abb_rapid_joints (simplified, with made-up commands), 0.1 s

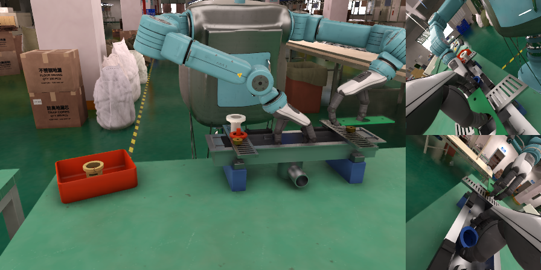R joints 99 24 -112 95 91 -32 -2, 482 2 84, -2 1 -100, 31 95 0, 46, tips 15 15 124, 21 77 126, 5 76 125. L joints 88 40 -81 83 116 -72 -63, 508 146 160, 0 -2 -100, 18 98 -2, 52, tips 15 -13 124, 22 -80 126, 4 -80 125. Torso joints 287. Base. Camera 1185 -457 438, -90 26 -36, 28 96 -1
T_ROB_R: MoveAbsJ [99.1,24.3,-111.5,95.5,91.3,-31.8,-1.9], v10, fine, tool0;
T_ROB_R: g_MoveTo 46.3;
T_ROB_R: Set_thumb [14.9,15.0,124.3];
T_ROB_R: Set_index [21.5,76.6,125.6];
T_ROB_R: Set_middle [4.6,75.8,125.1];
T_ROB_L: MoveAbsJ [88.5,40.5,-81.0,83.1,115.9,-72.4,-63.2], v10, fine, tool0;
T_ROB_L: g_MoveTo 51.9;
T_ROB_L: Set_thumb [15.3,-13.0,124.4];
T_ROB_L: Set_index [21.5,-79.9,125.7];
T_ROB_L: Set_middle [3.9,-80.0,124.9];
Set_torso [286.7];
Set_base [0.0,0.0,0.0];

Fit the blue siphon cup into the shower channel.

T_ROB_R: MoveAbsJ [98.8,24.2,-111.6,95.3,91.0,-31.6,-1.9], v30, fine, tool0;
T_ROB_R: g_MoveTo 31.1;
T_ROB_R: Set_thumb [16.1,29.1,122.4];
T_ROB_R: Set_index [20.9,67.3,124.3];
T_ROB_R: Set_middle [4.0,70.6,124.0];
T_ROB_L: g_MoveTo 36.9;
T_ROB_L: Set_thumb [16.9,-34.6,121.4];
T_ROB_L: Set_index [21.2,-67.4,124.3];
T_ROB_L: Set_middle [3.9,-71.7,122.9];
